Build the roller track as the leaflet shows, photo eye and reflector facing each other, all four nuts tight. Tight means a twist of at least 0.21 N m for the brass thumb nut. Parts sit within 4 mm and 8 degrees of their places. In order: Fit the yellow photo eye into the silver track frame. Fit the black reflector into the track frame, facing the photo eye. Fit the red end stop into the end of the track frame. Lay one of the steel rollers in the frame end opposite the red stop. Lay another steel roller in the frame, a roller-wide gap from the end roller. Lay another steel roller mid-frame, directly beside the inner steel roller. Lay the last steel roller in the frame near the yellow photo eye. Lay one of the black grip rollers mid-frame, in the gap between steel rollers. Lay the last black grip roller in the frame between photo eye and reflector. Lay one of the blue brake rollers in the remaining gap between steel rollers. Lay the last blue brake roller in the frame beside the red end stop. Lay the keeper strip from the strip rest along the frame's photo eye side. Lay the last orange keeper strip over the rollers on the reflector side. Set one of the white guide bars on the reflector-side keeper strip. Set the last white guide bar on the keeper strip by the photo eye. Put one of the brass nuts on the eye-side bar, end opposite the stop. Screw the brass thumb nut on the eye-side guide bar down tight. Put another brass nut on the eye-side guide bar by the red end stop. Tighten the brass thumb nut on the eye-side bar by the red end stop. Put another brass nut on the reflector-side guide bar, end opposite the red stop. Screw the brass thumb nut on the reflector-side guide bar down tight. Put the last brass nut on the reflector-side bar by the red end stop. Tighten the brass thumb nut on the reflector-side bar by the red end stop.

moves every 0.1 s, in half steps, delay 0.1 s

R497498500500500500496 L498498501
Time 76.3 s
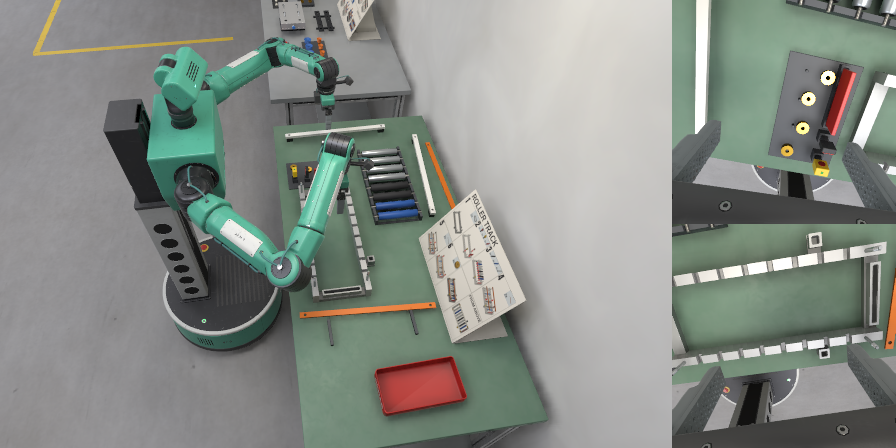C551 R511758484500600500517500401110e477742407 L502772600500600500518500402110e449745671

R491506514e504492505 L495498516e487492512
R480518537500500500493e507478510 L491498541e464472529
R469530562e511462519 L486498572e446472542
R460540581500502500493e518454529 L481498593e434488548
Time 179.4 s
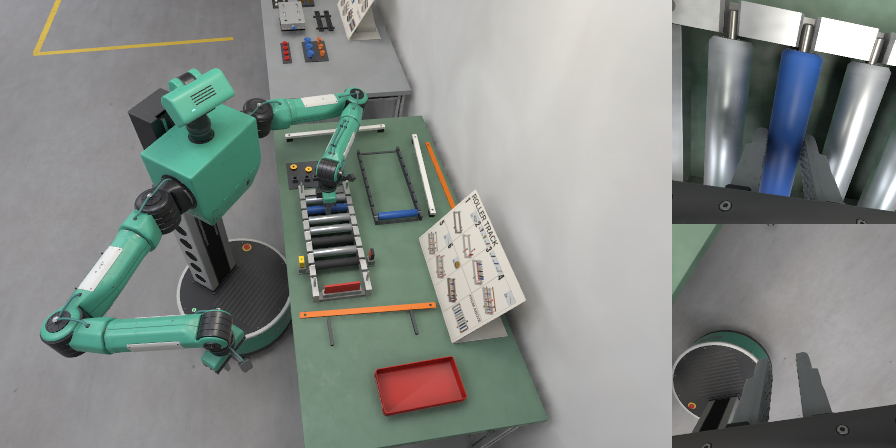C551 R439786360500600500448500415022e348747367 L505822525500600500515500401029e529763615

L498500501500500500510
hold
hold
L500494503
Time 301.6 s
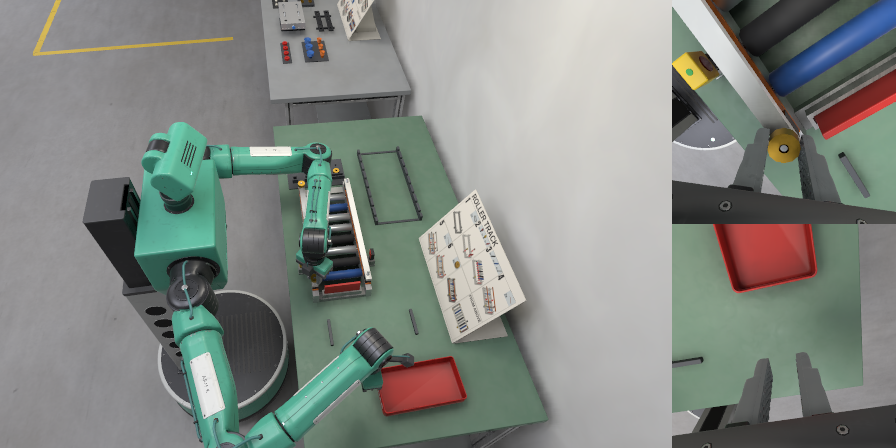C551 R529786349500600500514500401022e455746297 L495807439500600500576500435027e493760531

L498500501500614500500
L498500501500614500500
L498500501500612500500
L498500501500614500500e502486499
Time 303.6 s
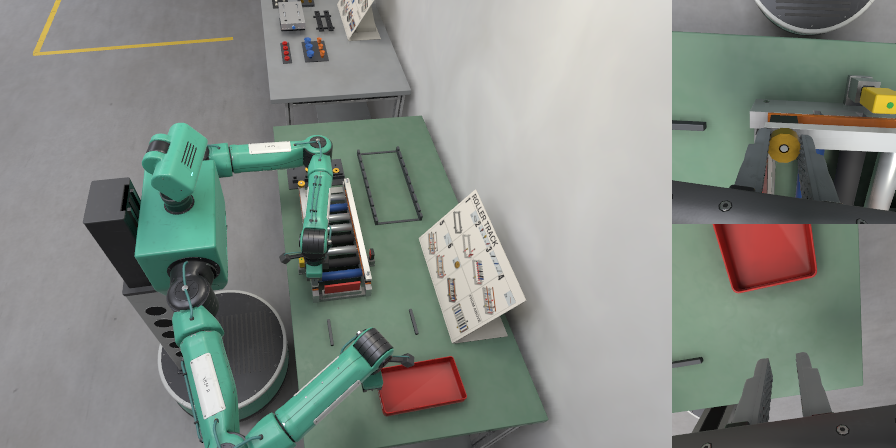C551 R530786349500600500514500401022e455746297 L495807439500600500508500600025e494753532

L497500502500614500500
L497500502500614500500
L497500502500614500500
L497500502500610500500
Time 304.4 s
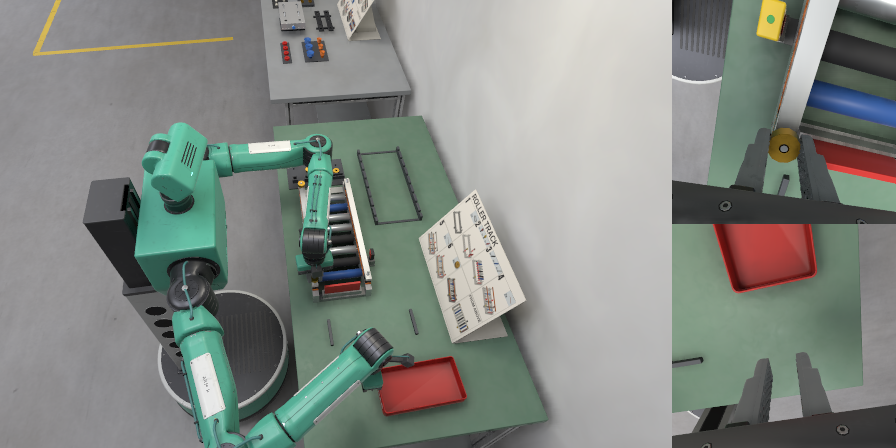C551 R530786349500600500514500401022e455746297 L495807439500600499598500522025e494751532

L497500502500498500515
L497500502500498500511
L497498502500500500500
L498498501
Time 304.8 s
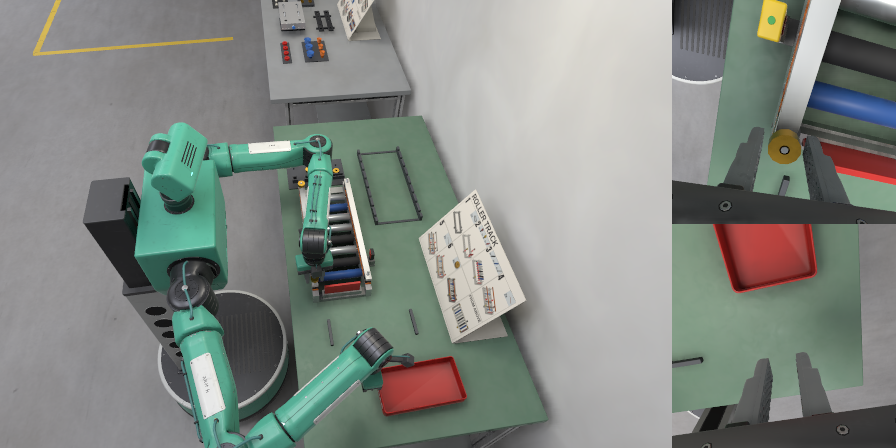C551 R529786349500600500514500401022e455746297 L495807439500600500597500522036e494752532

L498498501500496500500
L498498501500462500500
L500498503500420500500e500494497
L500498503500394500500
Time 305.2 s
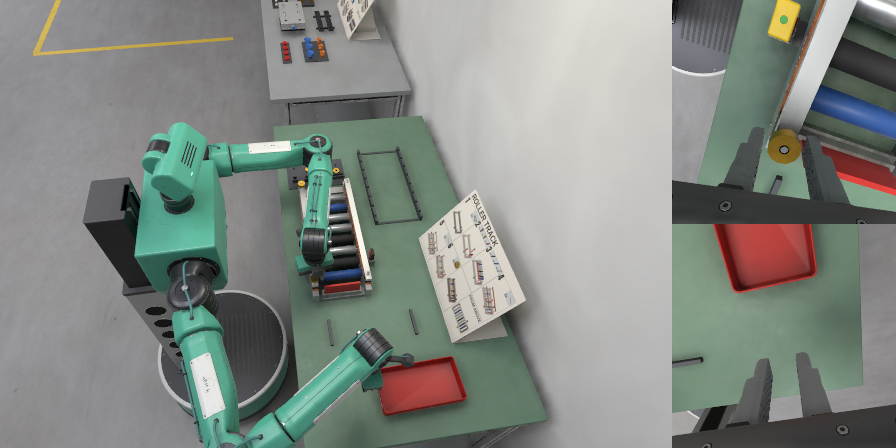C551 R530786349500600500514500401022e455746297 L495807439500600500592501539036e494752532

L497498502500388500500
L496498501500388500500
L498498501500388500500
L498498501500386500500
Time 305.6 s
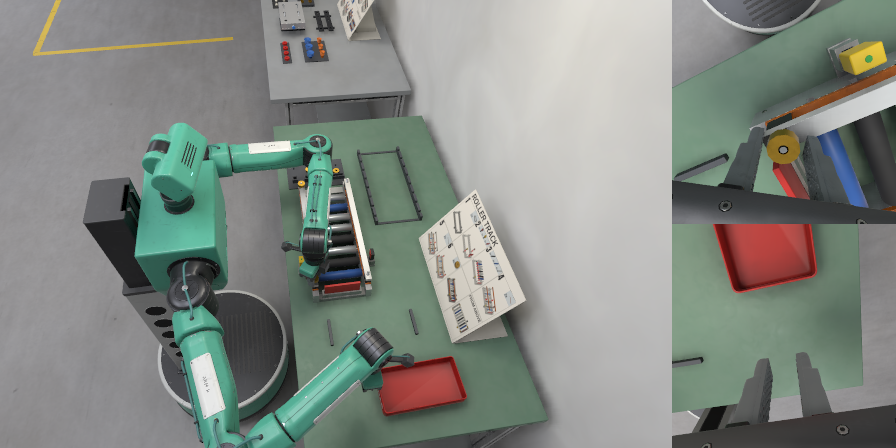C551 R530786349500600500514500401022e455746297 L495807439499600500536501593036e494752532

L498498501500386500500
L497498502502386499500e500502497
L498498501502386499500
L498498501500388500500
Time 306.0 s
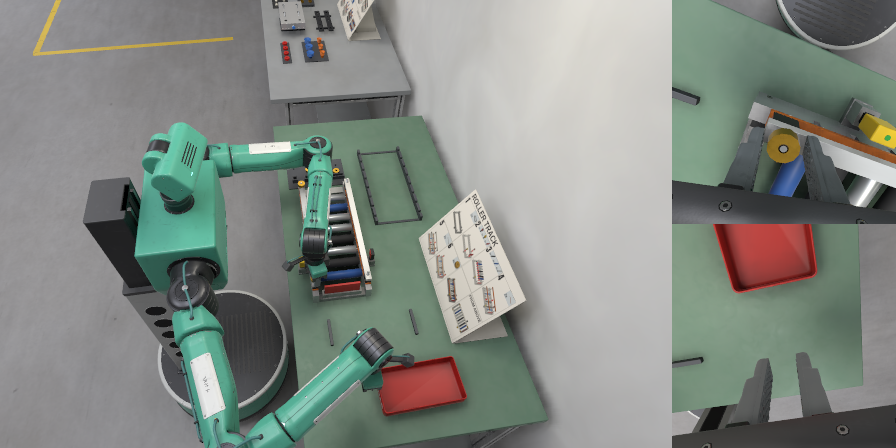C551 R530786349500600500514500401022e455746297 L495807439500600500447500585036e494753531

L498500501500388500500
L497500502500386500500e500504500
L496498501500386500500
L497498502500386500500
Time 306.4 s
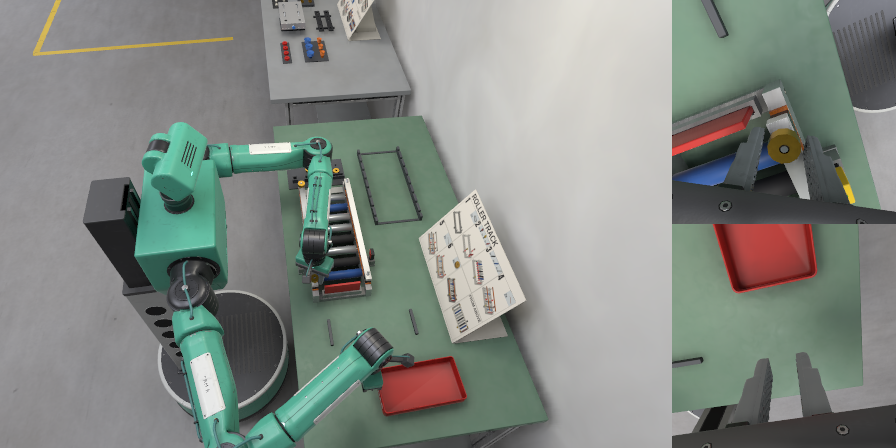C551 R530786349500600500514500401022e455746297 L495807439500600500402500520036e494754531

L498498501500386500500
L498498501500386500500e500506500
L498498501500386500500
L497498502500388500500
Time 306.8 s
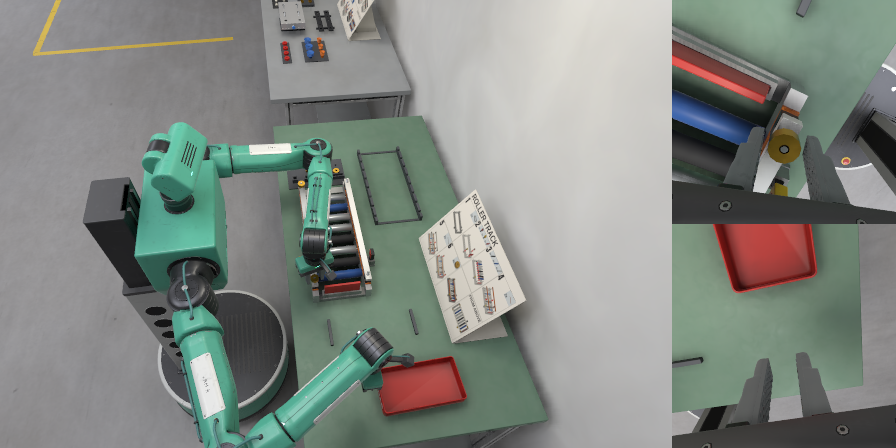C551 R530786349500600500514500401022e455746297 L495807439500600500413499450036e494756531

L497498502500388500500
L498498501499386498500e500504500
L498500501499386498500
L498498501500386500500
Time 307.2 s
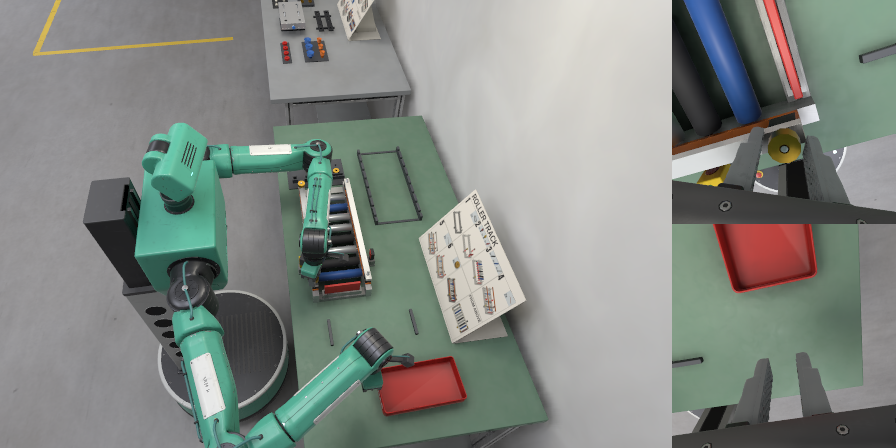C551 R530786349500600500514500401022e455746297 L495807439500600500477500403036e494757531

L498498501500386500500
L498498501500386500500
L497498502500386500500
L497498502500386500500e499508498
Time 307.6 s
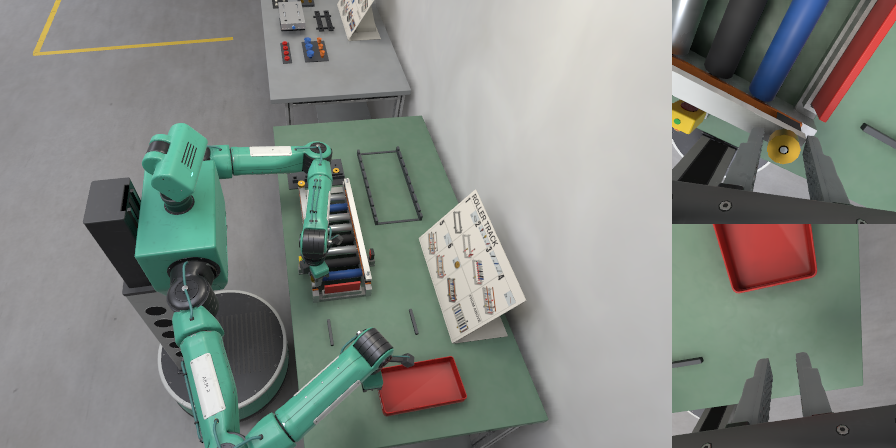C551 R530786349500600500514500401022e455746297 L495807439500600500564500423036e493760531

L496498501499390498500
L497500500499424498500
L498500501500466500500
hold
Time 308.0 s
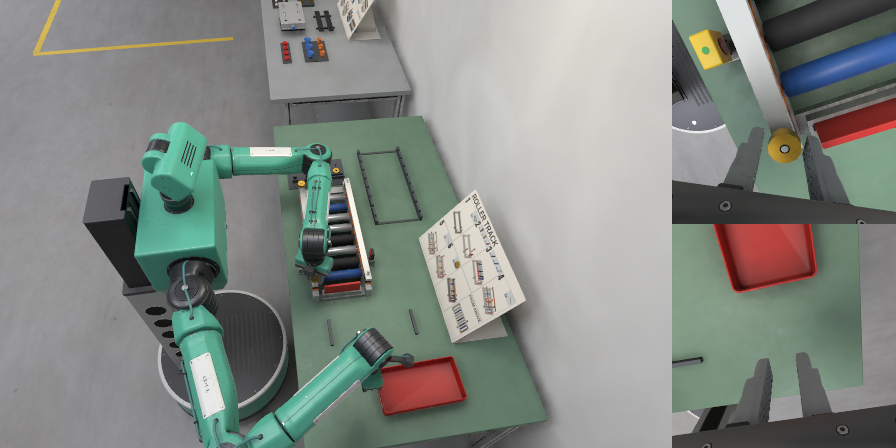C551 R529786349500600500514500401022e455746297 L495807439500600500594500467036e493761531

L498498501500500500464
L497498502
hold
hold
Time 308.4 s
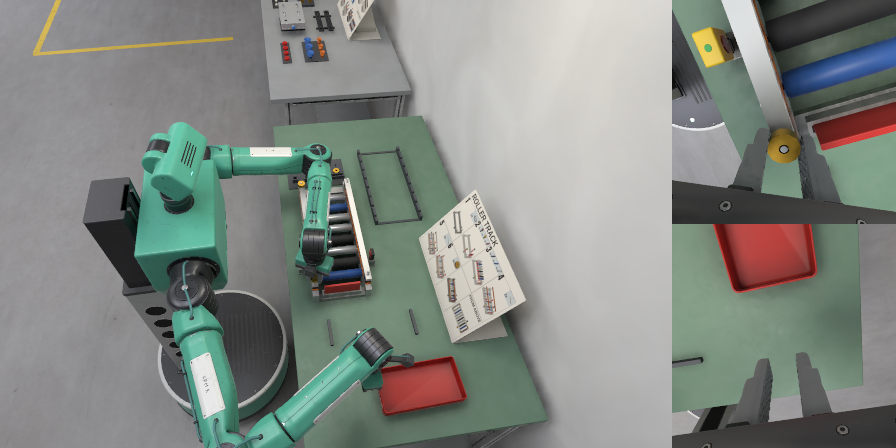C551 R530786349500600500514500401022e455746297 L495807439500600500595500468026e493761531

L498498501499504498500
L498498501499538498500
L498498501500580500500
L498498501500606500500
L498498501500612500500e502486499
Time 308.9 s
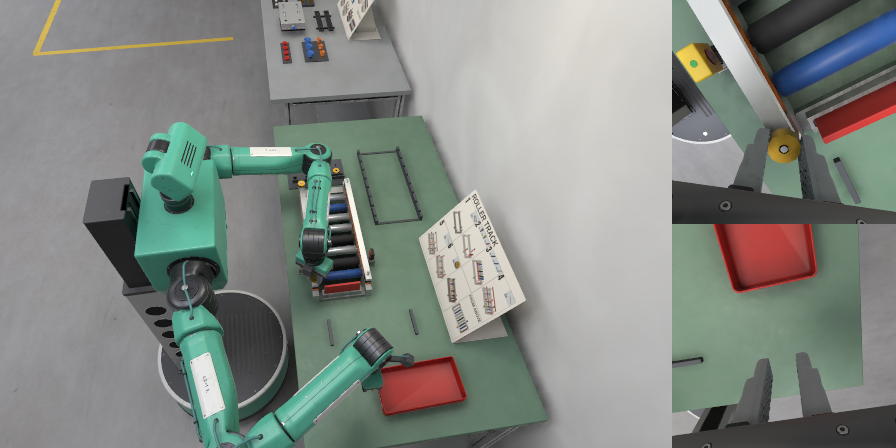C551 R529786349500600500514500401022e455746297 L495807439500600500576500435026e493760531

L498498501500614500500
L498498501500614500500
L498498501500614500500
L498498501500614500500
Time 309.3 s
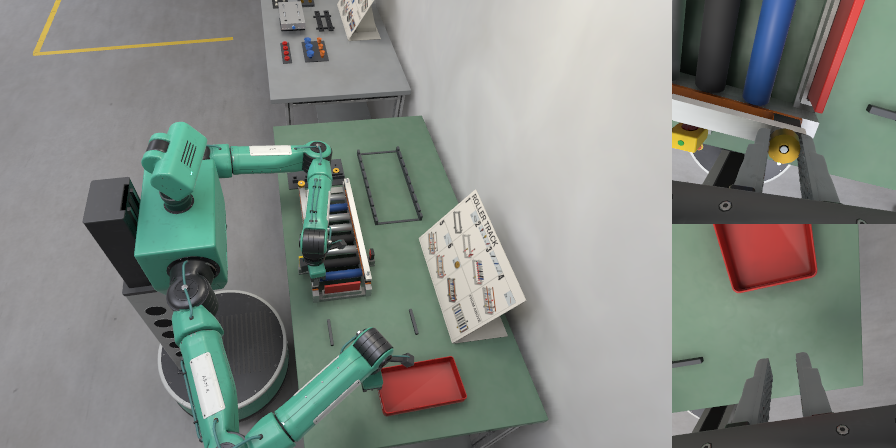C551 R529786349500600500514500401022e455746297 L495807439500600500515500401025e493758531

L497498502500614500500e502486499
L497498502500614500500
L497498502500612500500
L498498501500612500500
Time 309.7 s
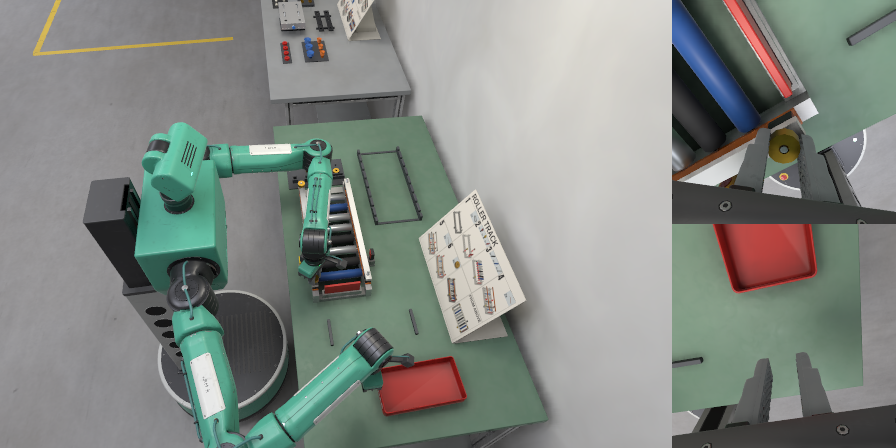C551 R530786349500600500514500401022e455746297 L495807439500600500438500422025e494756531

L498498501500614500500
L498498501500614500500e501490502
L498498501500614500500
L497498502500614500500
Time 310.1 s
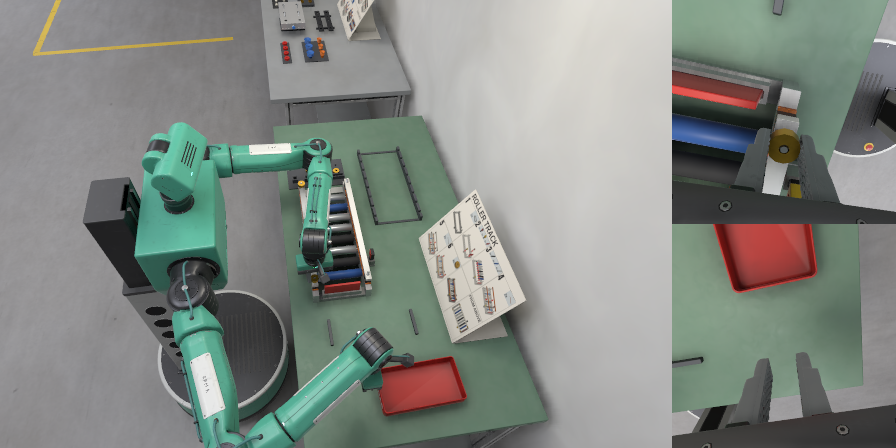C551 R529786349500600500514500401022e455746297 L495807439500600500400500491025e494755531

L497498502500614500500
L497498502500614500500e500492497
L497498502500614500500
L497500502500614500500
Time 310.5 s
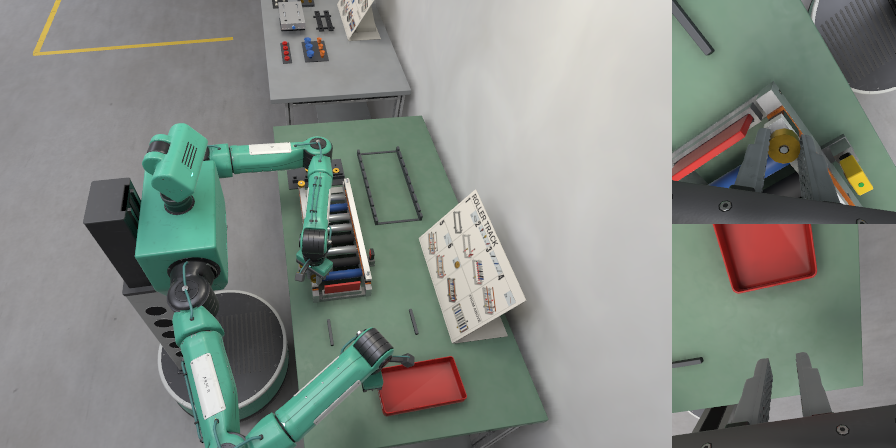C551 R530786349500600500514500401022e455746297 L495807439500600500426500567025e494754532

L497500502500614500500
L497500502500614500500
L497500502500614500500e500494497
L497500502500612500500
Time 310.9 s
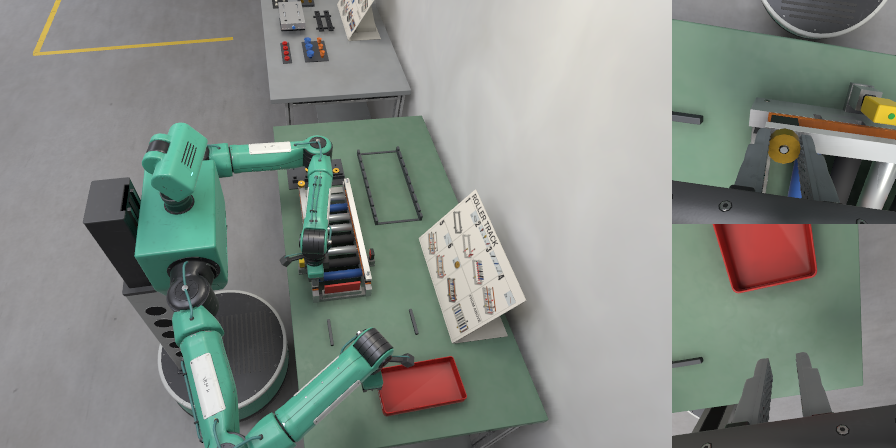C551 R530786349500600500514500401022e455746297 L495807439500600500508500600025e494752532

L497500502500614500500
L497500502500614500500
L497500502500614500500e500496497
L497500502500610500500
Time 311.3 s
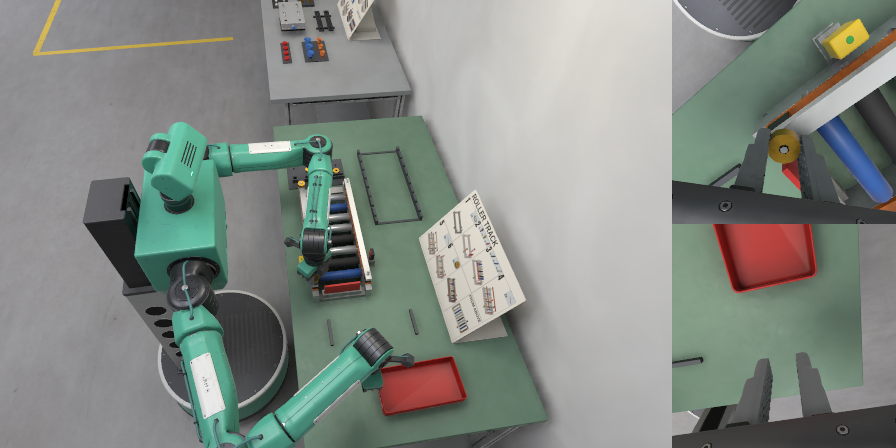C551 R530786349500600500514500401022e455746297 L495807439500600500578500562025e494752531

L497500502500576500500
L497500502500534500500
hold
hold
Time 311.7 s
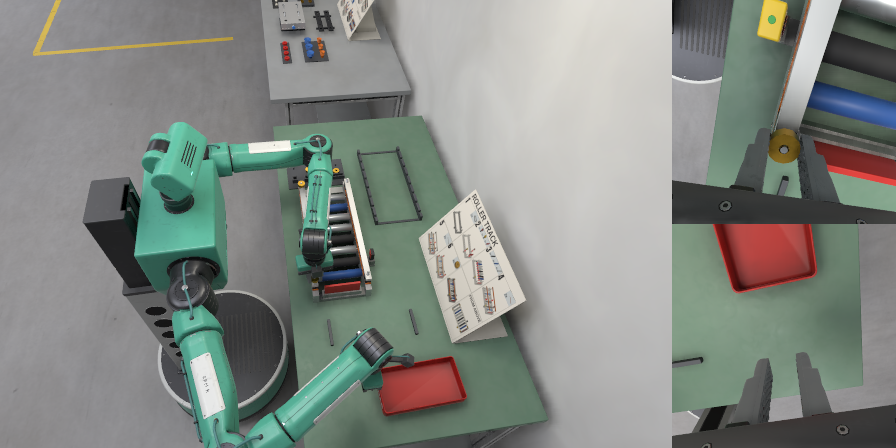C551 R530786349500600500514500401022e455746297 L495807439500600500597500522025e494751532

L497500502500498500515
L497500502500498500511
L498498501500496500500
L498496501500464500500
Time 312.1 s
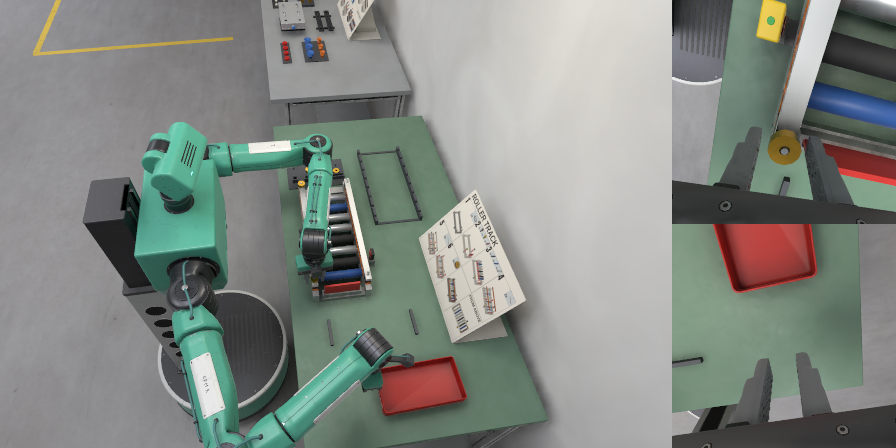C551 R529786349500600500514500401022e455746297 L495808439500600500597500522037e494751532

L498496501500420500500e500498497
L498498501499394498500
L498498501499388498500
L497498502500386500500
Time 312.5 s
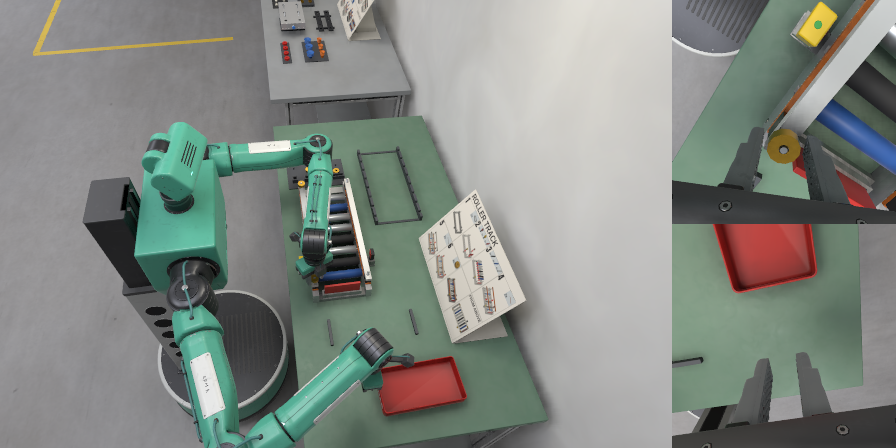C551 R530786349500600500514500401022e455746297 L495807439500600500577500564036e494751532

L498498501500386500500e500504497
L498500501500386500500
L498500501500386500500
L497498502500386500500e500502497
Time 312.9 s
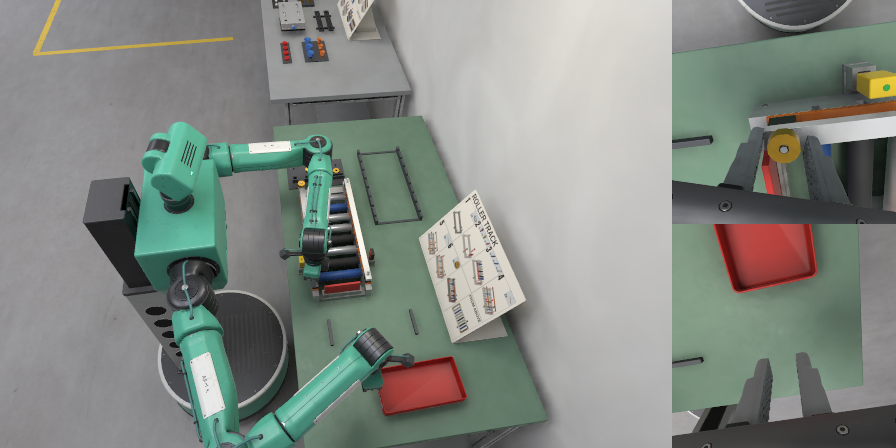C551 R530786349500600500514500401022e455746297 L495807439500600500506500600036e494752532

L497498502500388500500
L498498501500388500500
L498498501500386500500
L498498501500386500500
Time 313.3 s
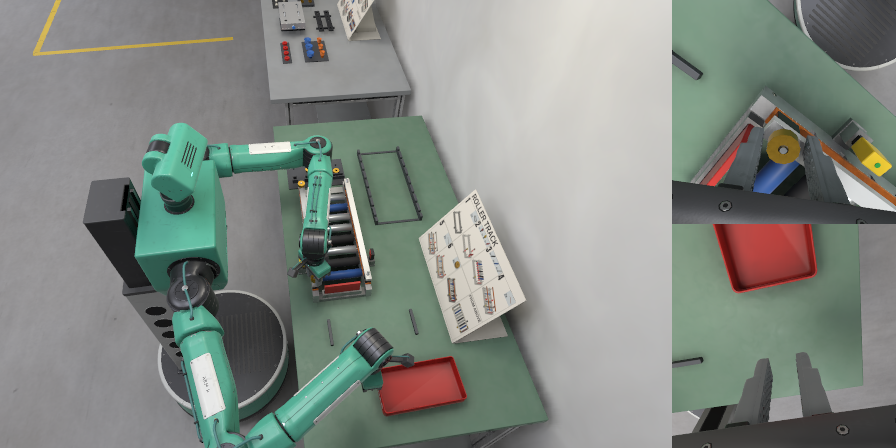C551 R530786349500600500514500401022e455746297 L495807439500600500424500565036e494754532

L497498502500386500500
L497498502500386500500e500502500
L497500502500386500500
L498498501500386500500
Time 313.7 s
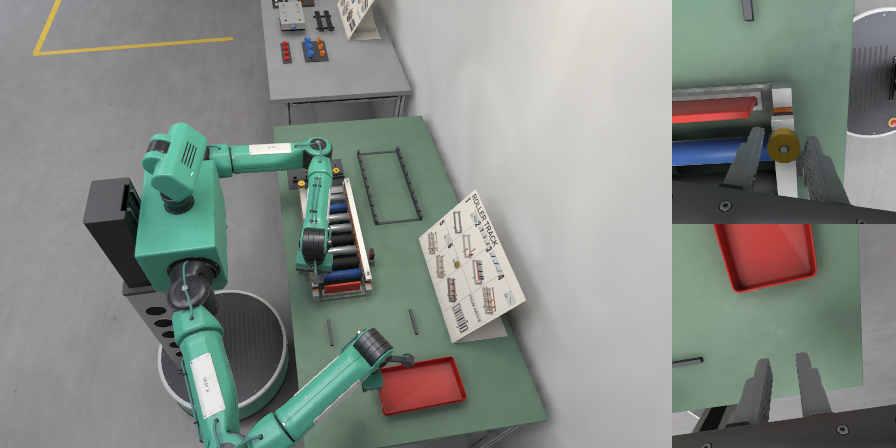C551 R530786349500600500514500401022e455746297 L495807439500600500400500499036e494755532

L498498501500386500500
L498498501500386500500
L497500502500388500500e500504500
L498498501500388500500
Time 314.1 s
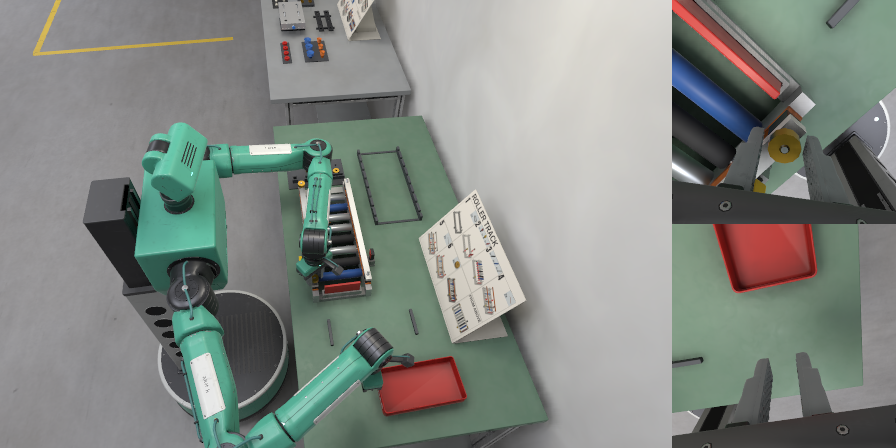C551 R530786349500600500514500401022e455746297 L495807439500600500432500426036e494757531

L498498501499386498500
L498498501499386498500
L497498502500386500500
L497498502498386501500
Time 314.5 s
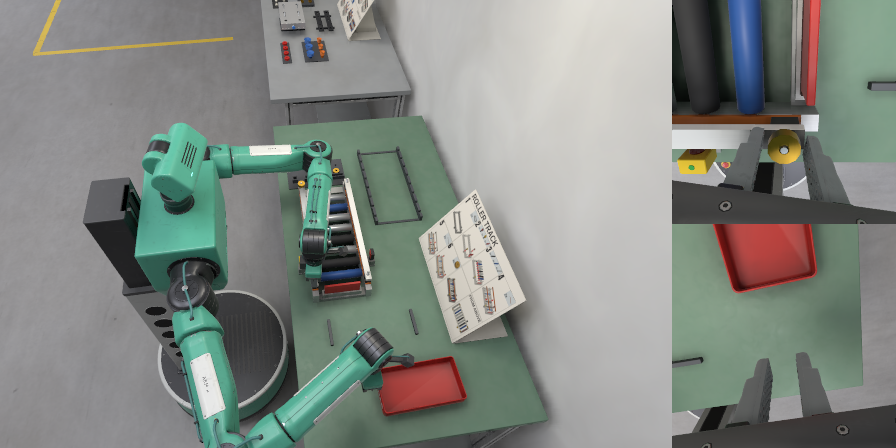C551 R530786349500600500514500401022e455746297 L495808439500600500518500402036e493759531

L498498501500386500500e499508496
L498498501500386500500
L497498500500390500500
L496500501499424498500
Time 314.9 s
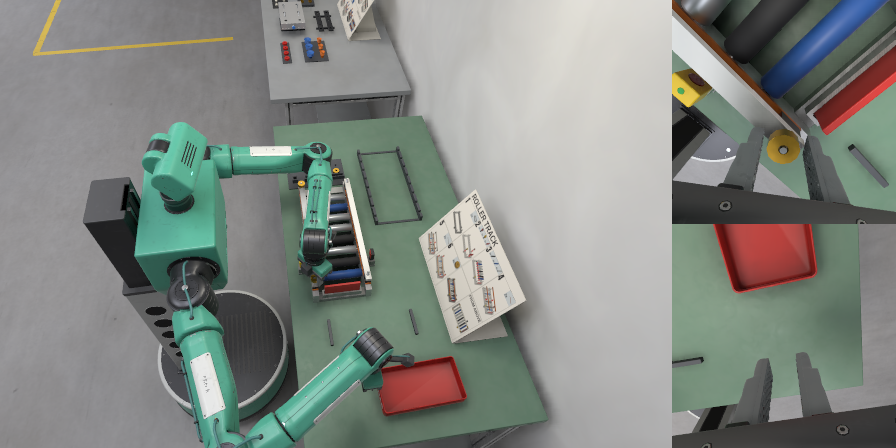C551 R530786349500600500514500401022e455746297 L495807439500600500578500438036e493760531

L498498501499466498500
hold
L497498502500500500464
hold
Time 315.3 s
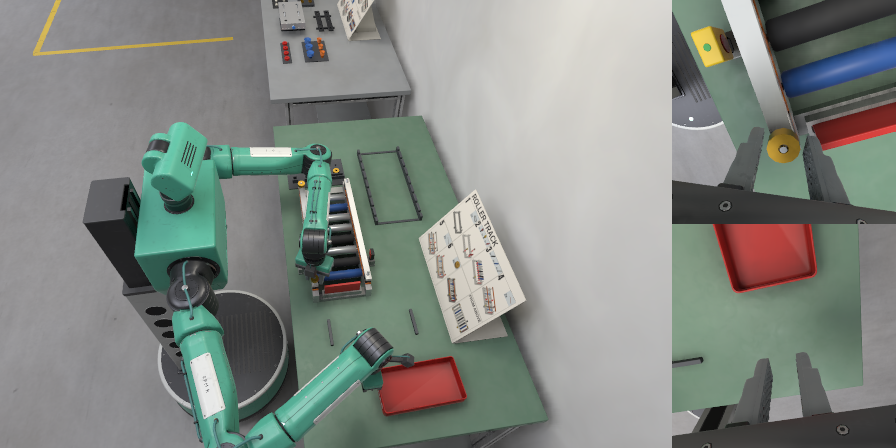C551 R529786349500600500514500401022e455746297 L495807439500600499595500468036e493762531

hold
hold
L498498501500504500500
L498500501500538500500
L498500501500580500500e502490499
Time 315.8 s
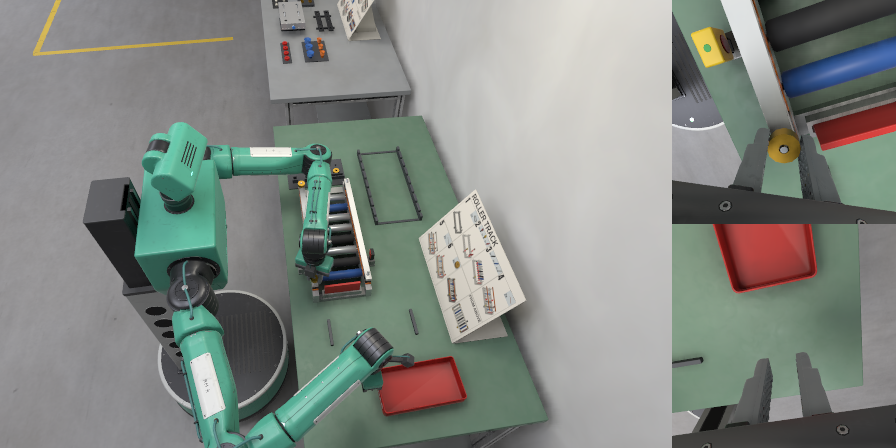C551 R530786349500600500514500401022e455746297 L495807439500600500594500467026e493762531

L498500501500606500500
L498500501500612500500
L498500501500614500500
L498500501500614500500e502486499
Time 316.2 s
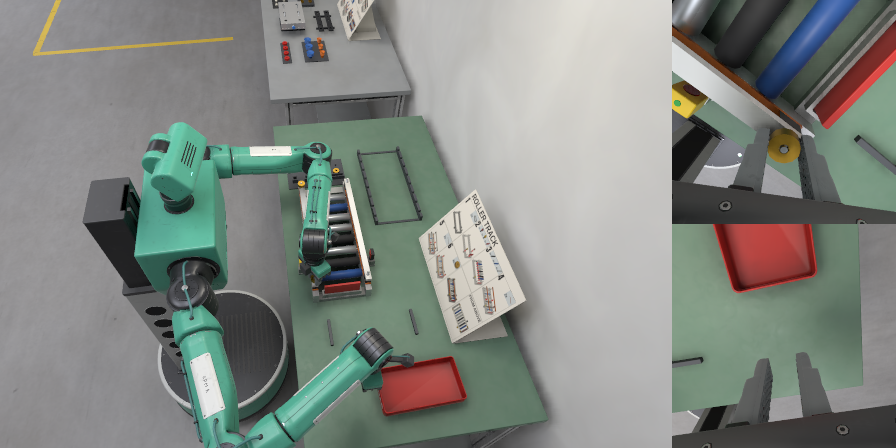C551 R529786349500600500514500401022e455746297 L495808439500600500545500410026e493759531

L498500501500614500500
L498500501500614500500
L498500501500614500500
L498500501500614500500
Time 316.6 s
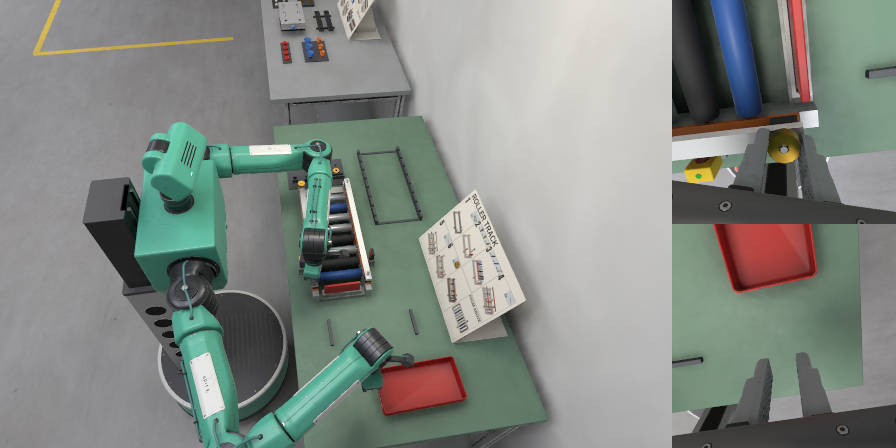C551 R529786349500600500514500401022e455746297 L495808439499600500465499406026e494757531

L498500501499612498500e500492497
L497500502499612498500
L497500502499614498500
L497500502500614500500
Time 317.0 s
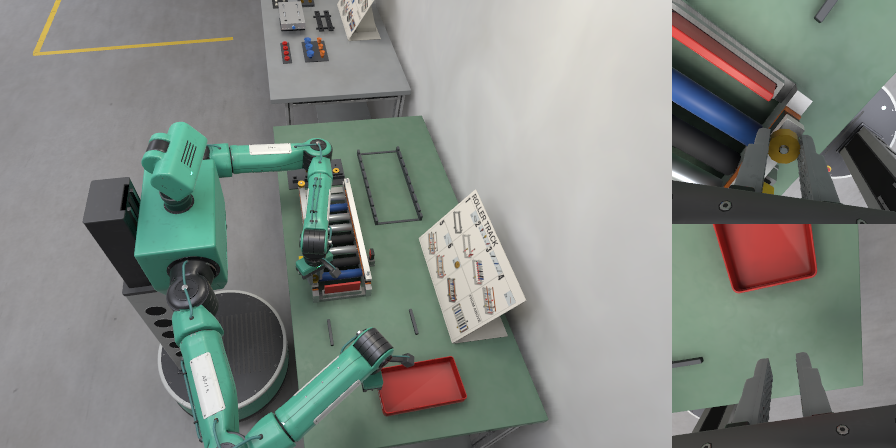C551 R530786349500600500514500401022e455746297 L495808439500600500408499461025e494755531

L497500502500614500500
L497500502500614500500e501490502
L497500502500614500500
L497500502500614500500
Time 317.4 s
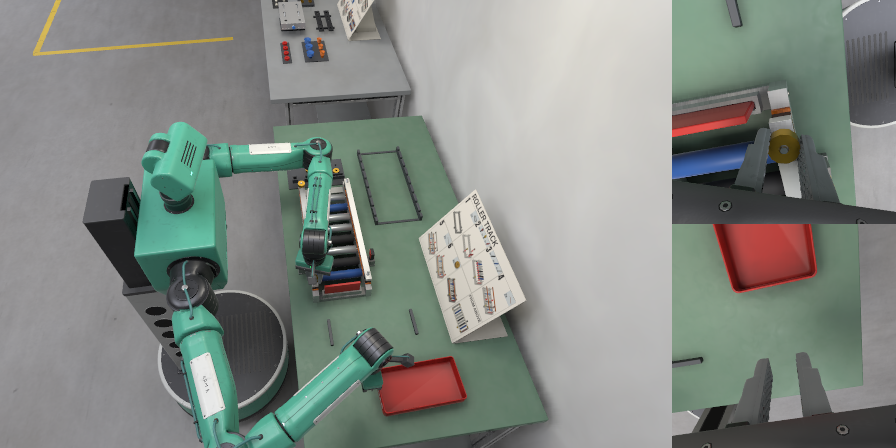C551 R529786349500600500514500401022e455746297 L495808439500600500405500532025e494754531

L497500502500614500500
L498500501500614500500
L498500501500614500500e500492497
L498500501500614500500
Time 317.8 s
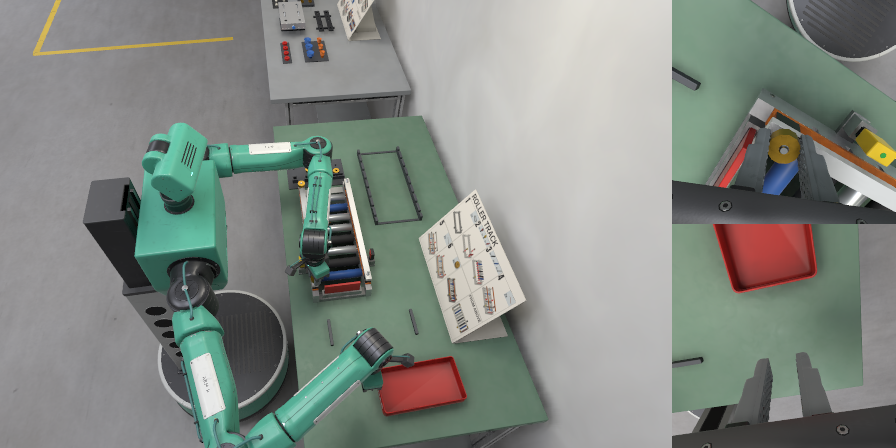C551 R529786349500600500514500401022e455746297 L495808439500600500468500595025e494753531

L498500501500614500500
L498500501500614500500
L498500501500614500500
L498500501500612500500
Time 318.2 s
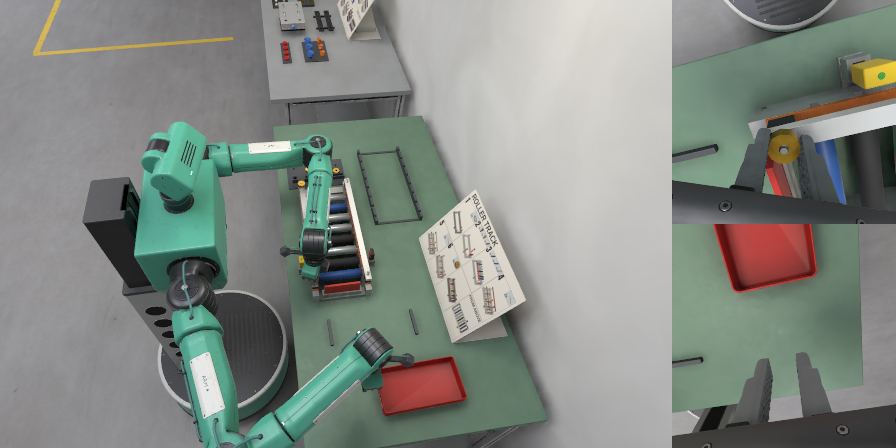C551 R529786349500600500514500401022e455746297 L495808439500600500538500593025e494752531

L498500501500612500500e500492497
L498500501500610500500
L498500501500578500500
L498500501500534500500
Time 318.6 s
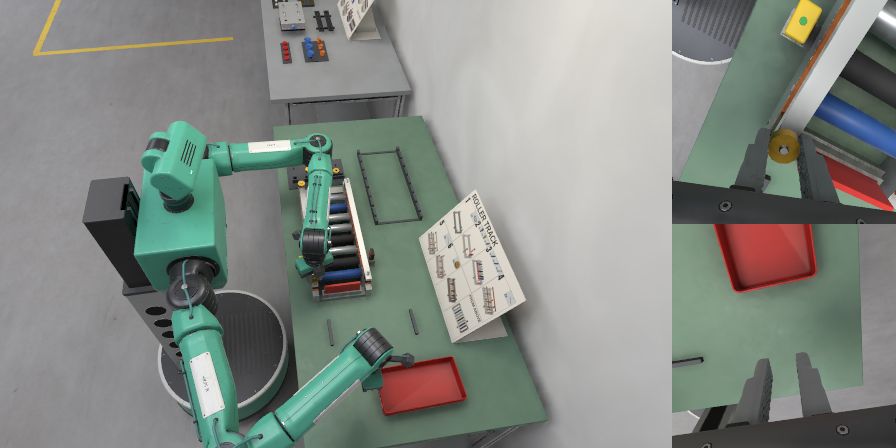C551 R530786349500600500514500401022e455745297 L495808439500600500593500537025e494751531

hold
hold
L498500501500500500514
L498500501500500500511
